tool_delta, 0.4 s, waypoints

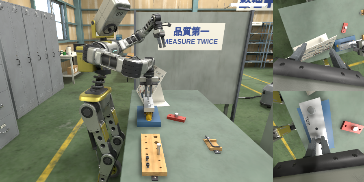R 75 358 1052, 0 100 0, 100 0 -2, 17. L 199 71 1370, 26 96 -14, -46 -1 -89, 74. Base. Camera 509, 0 30 95, 100 0 0

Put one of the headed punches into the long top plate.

R500500511500500500484 B500500500
